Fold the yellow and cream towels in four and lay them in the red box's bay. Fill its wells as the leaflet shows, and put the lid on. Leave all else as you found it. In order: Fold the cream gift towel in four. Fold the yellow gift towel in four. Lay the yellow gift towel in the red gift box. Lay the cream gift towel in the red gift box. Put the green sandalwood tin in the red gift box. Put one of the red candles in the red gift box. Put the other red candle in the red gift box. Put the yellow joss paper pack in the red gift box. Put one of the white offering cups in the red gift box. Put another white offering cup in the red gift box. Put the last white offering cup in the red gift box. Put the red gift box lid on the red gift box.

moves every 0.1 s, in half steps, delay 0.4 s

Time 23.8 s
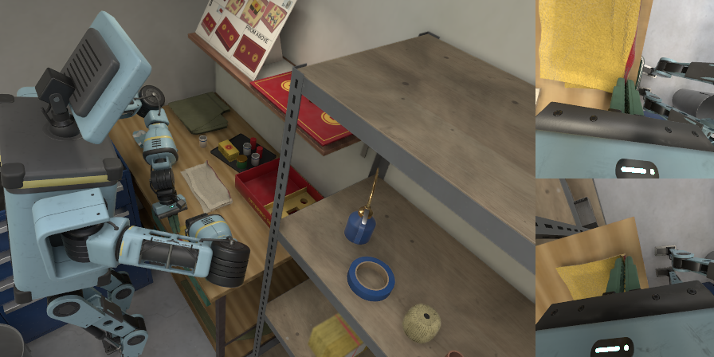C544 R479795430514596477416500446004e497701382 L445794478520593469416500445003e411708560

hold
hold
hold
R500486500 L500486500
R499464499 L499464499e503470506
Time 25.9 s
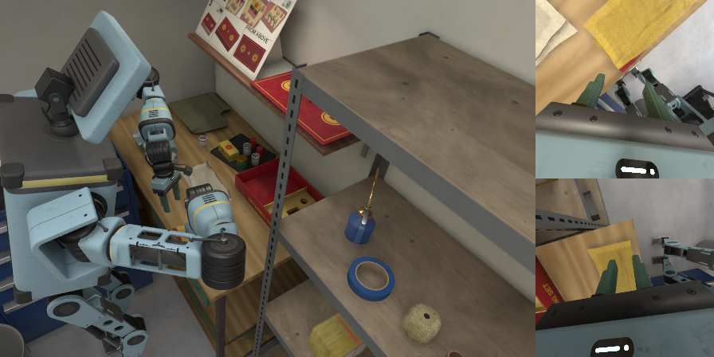C544 R479758433509599487416500446026e495681369 L442763485514598484481487403064e409689564

R503468506504500504500 L497478514501456513500e496484501
R503468506506500503500 L495478513501456513500
R503468506506500503500 L495478515501456516500
R503468506506500503500 L495478513501456516500
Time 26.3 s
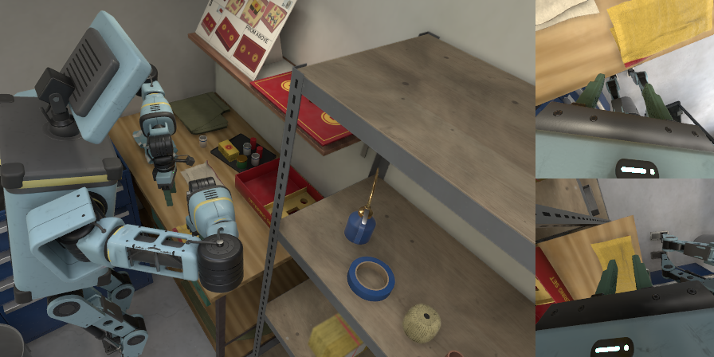C544 R480751434506599490416500445026e494678366 L441758489508599488516487402064e408686565

R503466506506500503500 L497476514500456514500
R503466506504500504500 L497478514500456514500
R501470507504502504500 L495478513501458513500
R503472506506500503500 L494480511501462513500
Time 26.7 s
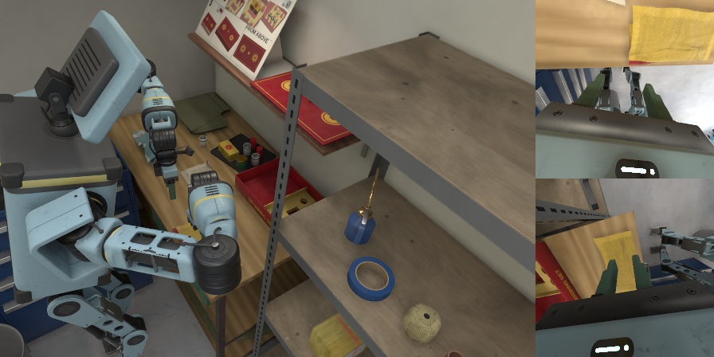C544 R480744435504600494416500445026e493676363 L440753492501600490549491414064e407683565

R503476503504500502500 L495484510500468511500e494484503
R500480503503500503500e496488496 L498486507500476508500e496486501
R500488503 L498492504500484506500
hold
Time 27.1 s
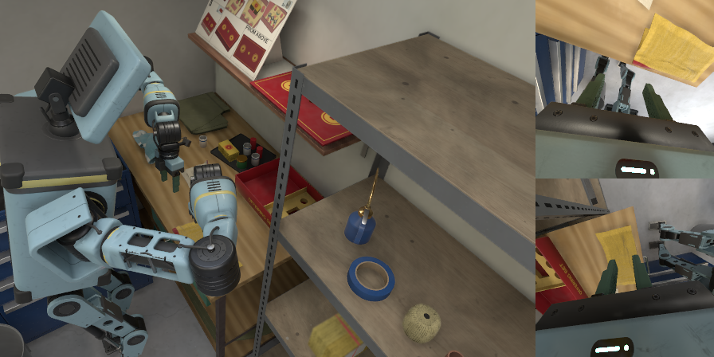C544 R481738437501600498416500446026e492674361 L440749494495599490572496431064e405681567

R500502500500500500500
hold
hold
B501499495
